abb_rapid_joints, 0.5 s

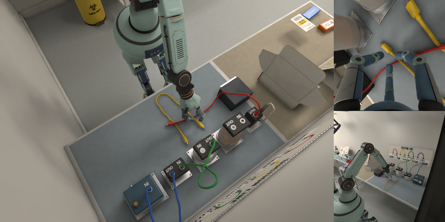R joints 15 30 113 77 16 80, 529 -88 47, 45 11 -88, -86 -19 -47, 30, tips 0 -23 146, 20 12 146, -20 11 147. Torso joints 243. Base. Camera 785 -415 991, -35 22 -91, 57 82 -2
MoveAbsJ [14.7,29.8,112.5,77.0,15.5,80.1], vmax, fine, tool0;
g_MoveTo 29.7;
Set_thumb [0.0,-22.7,146.4];
Set_index [19.8,11.8,146.4];
Set_middle [-19.8,11.4,146.6];
Set_torso [243.4];
Set_base [0.0,0.0,0.0];

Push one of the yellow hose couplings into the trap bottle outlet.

MoveAbsJ [15.1,33.7,111.8,102.5,17.1,55.2], vmax, fine, tool0;
g_MoveTo 24.4;
Set_thumb [0.0,-17.7,146.4];
Set_index [15.8,8.8,146.4];
Set_middle [-15.8,9.3,146.6];
Set_base [0.1,-0.1,0.0];
